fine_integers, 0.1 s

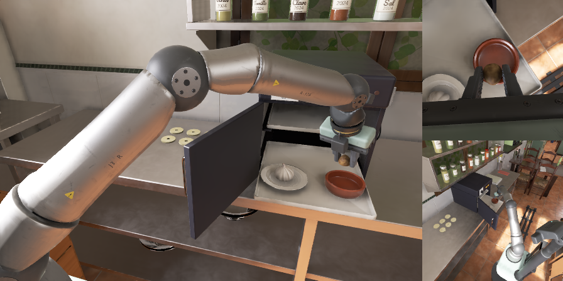R 545 -545 198, 37 -20 -91, -49 -87 0, 30. Base. Camera -129 -383 570, 85 26 -46, 29 -96 -2
54482,-54482,19751,28706,-7588,6331,2954,0,0,0

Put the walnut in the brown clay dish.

54649,-55232,18229,28681,-7631,6312,1966,3,20,0
